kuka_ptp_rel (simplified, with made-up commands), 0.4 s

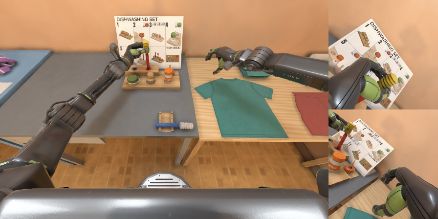R joints 99 56 -109 92 -120 19 -142, 639 -245 1001, 40 17 -90, 83 35 43, 67, tips 15 6 124, 24 88 126, 6 87 125, -10 40 66, -21 39 60. L joints 58 23 -55 56 11 1 135, 761 104 1029, 48 -88 2, -88 -48 0, 25, tips 14 -26 124, 23 -66 126, 6 -66 125, -10 -43 56, -22 -41 51. Torso joints 414. Base. Head 0 54. Camera 97 -1 1373, 58 0 -82, 0 -100 0

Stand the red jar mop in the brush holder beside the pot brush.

L: PTP_REL {A1 -0.88, A2 -0.91, A3 0.85, A4 -1.52, A5 -0.40, A6 1.29, A7 -0.86}
L: GRIP(10.4)
